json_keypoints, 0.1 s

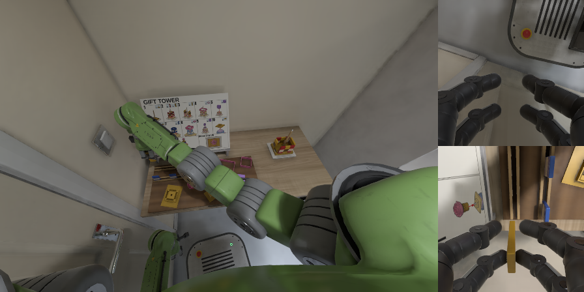R 563 203 1031, 8 8 -99, -99 13 -7, 17, tips 18 -17 147, 18 16 146, -18 11 147, -18 -10 147. L 196 191 691, 0 0 -100, -98 -20 0, 21, tips 18 18 146, 18 -18 147, -18 -18 147, -18 18 147. Base. Head -14 53. Camera 104 -16 1619, 58 -14 -80, -24 -97 0
{"right": {"points": [553.9, 193.5, 1150.1, 581.7, 200.1, 1032.1, 545.0, 204.9, 1029.6], "thumb": [18.4, -16.6, 146.5], "index": [18.4, 16.5, 146.1], "middle": [-18.4, 10.6, 147.2], "ring": [-18.4, -10.2, 147.2]}, "left": {"points": [195.9, 191.1, 810.7, 176.3, 187.3, 690.6, 216.0, 195.3, 690.7], "thumb": [18.4, 18.4, 146.4], "index": [18.4, -18.1, 146.8], "middle": [-18.4, -18.1, 146.8], "ring": [-18.4, 18.0, 146.6]}, "base": [0.0, 0.0, 0.000], "head": [-0.242, 0.930]}

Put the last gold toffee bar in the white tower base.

{"right": {"points": [554.6, 193.0, 1149.8, 582.7, 199.7, 1031.9, 545.7, 204.6, 1029.3], "thumb": [18.4, -16.6, 146.2], "index": [18.4, 16.9, 146.2], "middle": [-18.4, 2.3, 143.8], "ring": [-18.4, -1.9, 143.8]}, "left": {"points": [196.7, 190.6, 810.5, 176.9, 186.9, 690.5, 216.8, 194.9, 690.6], "thumb": [18.4, 18.3, 146.4], "index": [18.4, -17.7, 146.9], "middle": [-18.4, -17.7, 146.9], "ring": [-18.4, 17.7, 146.9]}, "base": [-2.8, 1.6, -0.011]}
